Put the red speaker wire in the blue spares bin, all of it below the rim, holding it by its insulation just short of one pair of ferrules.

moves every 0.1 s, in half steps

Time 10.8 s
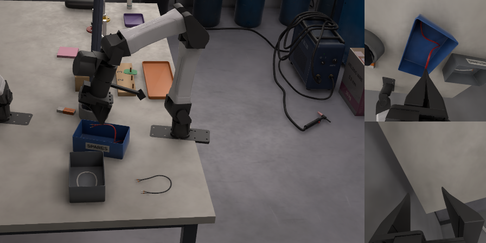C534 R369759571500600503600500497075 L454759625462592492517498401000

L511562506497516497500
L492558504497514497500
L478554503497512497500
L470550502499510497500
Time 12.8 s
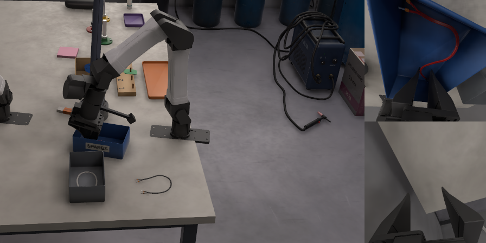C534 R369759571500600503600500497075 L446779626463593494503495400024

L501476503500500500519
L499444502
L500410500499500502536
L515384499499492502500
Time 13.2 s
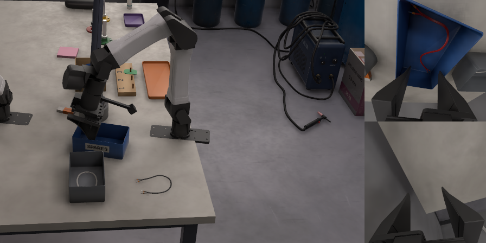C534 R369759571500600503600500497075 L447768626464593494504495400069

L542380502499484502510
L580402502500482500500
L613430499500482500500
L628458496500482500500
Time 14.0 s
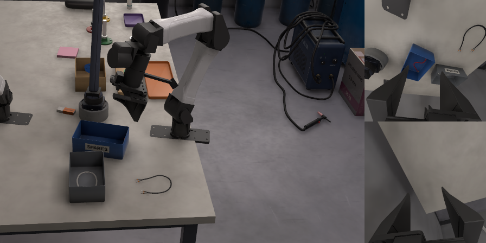C534 R369759571500600503600500497075 L480749625466593488522495402074

L516500502500500500500
hold
hold
hold
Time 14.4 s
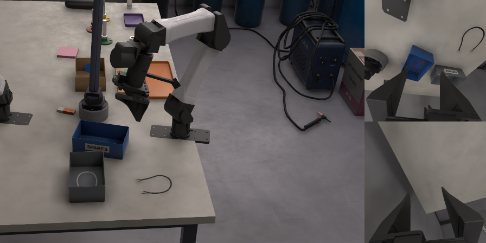C534 R369759571500600503600500497075 L481748625465593487522495403074

hold
hold
hold
hold
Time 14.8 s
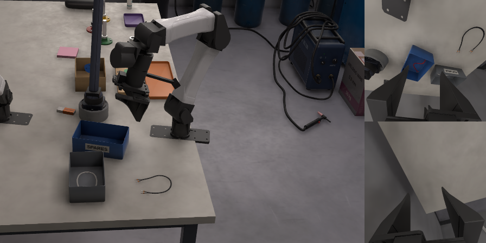C534 R369759571500600503600500497075 L481748625465593487522495403074

hold
hold
hold
hold
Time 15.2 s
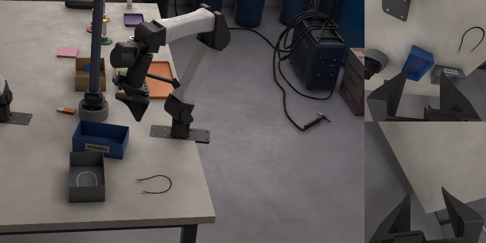C534 R369759571500600503600500497075 L481748625465593487522495403074

done
